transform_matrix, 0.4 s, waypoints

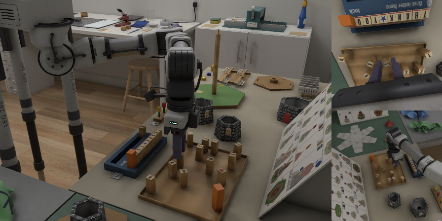R 707 -86 57, 0 0 -100, -17 99 0, 26. Camera 987 -705 495, -41 80 -43, 89 46 0
matrix: -0.986 -0.169 0.002 0.707 -0.169 0.986 -0.001 -0.086 -0.002 -0.001 -1.000 0.057; gripper: 0.026

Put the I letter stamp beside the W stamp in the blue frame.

matrix: -0.986 -0.169 0.003 0.707 -0.169 0.986 -0.001 -0.087 -0.003 -0.001 -1.000 0.046; gripper: 0.000
